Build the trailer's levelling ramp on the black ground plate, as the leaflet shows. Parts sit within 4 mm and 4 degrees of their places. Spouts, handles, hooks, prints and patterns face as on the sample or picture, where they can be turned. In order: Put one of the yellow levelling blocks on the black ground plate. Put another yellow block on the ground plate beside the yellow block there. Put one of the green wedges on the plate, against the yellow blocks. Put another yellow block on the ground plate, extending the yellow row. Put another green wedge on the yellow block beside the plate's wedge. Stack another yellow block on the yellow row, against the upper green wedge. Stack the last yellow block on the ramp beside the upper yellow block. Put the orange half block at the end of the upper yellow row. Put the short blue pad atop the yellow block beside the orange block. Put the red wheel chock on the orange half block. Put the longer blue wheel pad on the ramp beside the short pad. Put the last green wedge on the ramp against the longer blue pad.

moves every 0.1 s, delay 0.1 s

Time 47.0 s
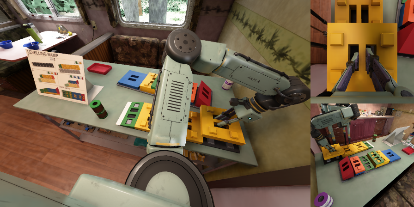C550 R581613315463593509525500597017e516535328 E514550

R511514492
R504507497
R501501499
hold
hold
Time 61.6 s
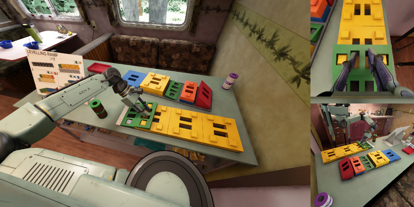C550 R486615336558580485476500403032e415557262 E514550

R498483533500502501500e508493530
R497488545501503501500e512495542
R499493552501503501500e515500549
R501496554500502501500e518504550
R504497555500502502500e523505552
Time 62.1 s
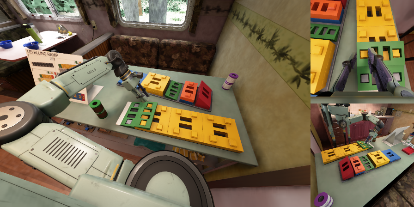C550 R485608358556581483472500404032e420555279 E514550

R507498555501503502500e527505550
R510498555502503502500e532504551
R512498553501503502500e537504549
R515498553501503502500e543506549
R518499553501502502500e549508548
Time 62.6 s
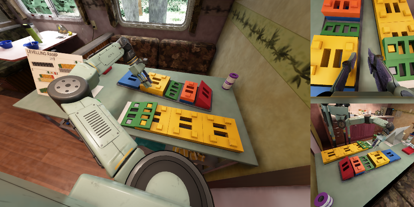C550 R489606386553582480466499406032e436557307 E514550

R519502549501502502500e554509545
R519506543501502502500e557511539
R515510531502502501500
R510512519
R503509509501500501500
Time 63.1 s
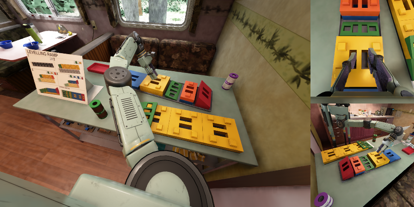C550 R498608407551583479462500408032e464563329 E514550

hold
hold
R500500500
R500501500
R500508501
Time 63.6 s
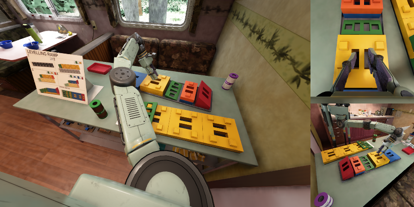C550 R499610409550584479462500407032e468564331 E514550

R499516501
R500522501
R500522500
R500517500
R499510500
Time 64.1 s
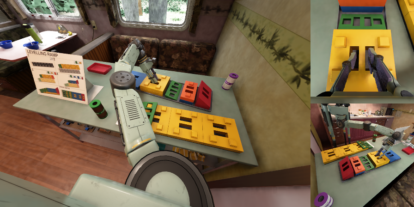C550 R499619409550584479462500407032e467569331 E514550

R500504500
hold
hold
R500500500500500500468
hold
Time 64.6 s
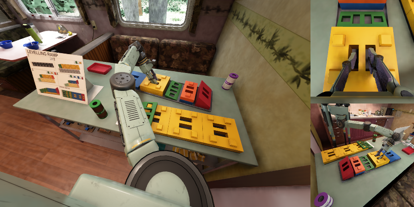C550 R499621409550584479462500407032e466570331 E514550

hold
hold
hold
hold
hold
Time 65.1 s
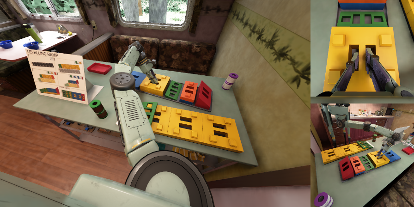C550 R499621409550584479462500407017e466570331 E514550

hold
hold
hold
R500491500
R500481498
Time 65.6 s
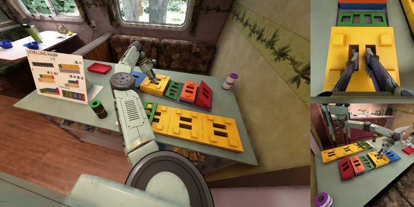C550 R499621409550584479462500407017e466570331 E514550

R503476490500499500500e484482491
R505476479e468479480
R507481466500498500500e456480472
R510484456500498499500e452481464
R512488449500498499500e455482462
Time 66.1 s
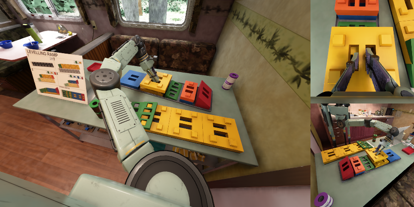C550 R502610399550585481465500407017e455561324 E514550

R513491447499498499500e462484462
R513494446499498499500e468484463
R513495448499498499500
R513497447499498499500e474497466
R513498448499498499500e475505468
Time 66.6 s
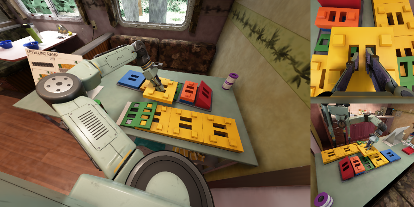C550 R508607371551584483469500405017e435553304 E514550

R512498449499498500500
R512498448499498500500
R512499448500498500500
R513500448500498499500e488491467
R511503454499498499500
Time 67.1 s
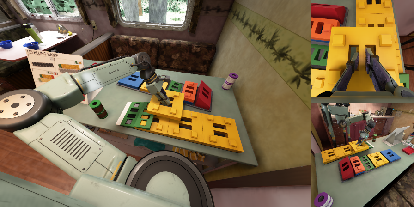C550 R515607343552585486473500404017e424552286 E514550

R510507461499498499500
R507510471
R503509484
R501506493
hold
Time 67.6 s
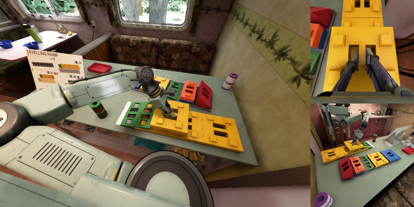C550 R518611328553584486475500403017e420550275 E514550

hold
hold
R500507500
R499515500
R498517500
R498514500
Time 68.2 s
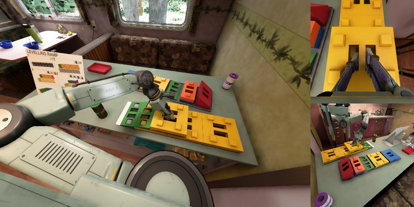C550 R518616328553584486475500403017e420552276 E514550

R499510500
R499507500e501498501
Re502495501
hold
hold
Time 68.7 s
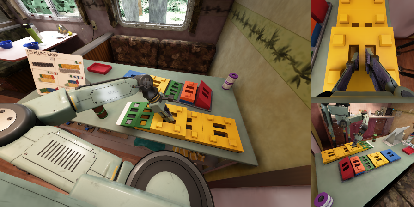C550 R518620328553584486475500403017e419553277 E514550

R500499500
hold
hold
hold
R500500500500500500514
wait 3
